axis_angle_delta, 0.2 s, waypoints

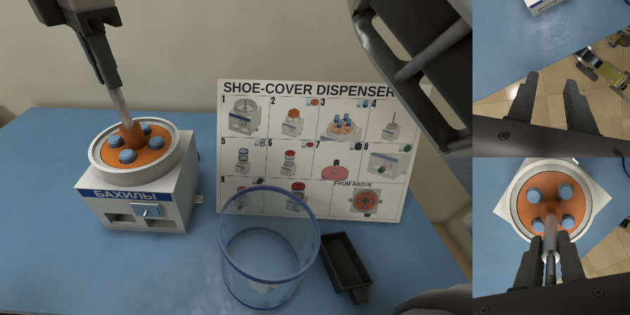R 488 44 315, 0 0 -100, -88 -47 0, 17. L 340 218 332, 8 -15 -98, -89 -45 0, 30. Base. Head -20 44. Camera 117 -28 457, 67 -25 -70, -34 -94 0

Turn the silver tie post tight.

right position: 0.1 -0.1 -0.1; rotation: 0.00 0.00 -1.00 27.0; gripper: 1.0
left position: 0.0 0.0 0.0
base: 0.0 0.0 0.0
